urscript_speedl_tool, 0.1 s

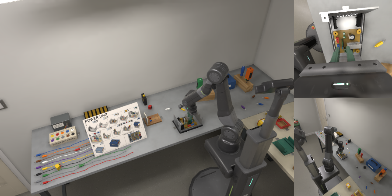R 236 1372 1255, -1 100 0, -34 0 94, 21. Base. Camera 1470, -5 67 74, 100 8 0

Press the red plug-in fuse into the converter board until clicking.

speedl(in_tool([0.010, 0.006, -0.136, 0.01, -0.01, -0.09]), a=5)
rq_move(196)
set_base([0.000, 0.000, 0.00])
